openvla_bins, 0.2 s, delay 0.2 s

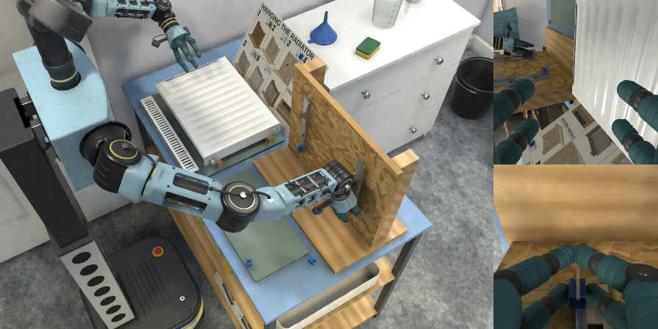R 285 136 1492, 25 47 85, -51 -68 52, 0, tips 19 -7 130, 19 4 130, -19 14 131, -19 -11 131. L -189 -356 1756, 52 85 -10, -23 25 94, 64, tips 19 40 131, 19 -40 131, -19 -40 131, -19 40 131. Base. Camera 1415, -2 -60 -80

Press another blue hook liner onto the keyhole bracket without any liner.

128 125 124 128 128 128 0 128 128 128 128 128 128 128 128 128 128 128 128 128 128 128 128 128 128 146 128 128 128 128 128 128 128 128 128 128 128 128 128 128 128
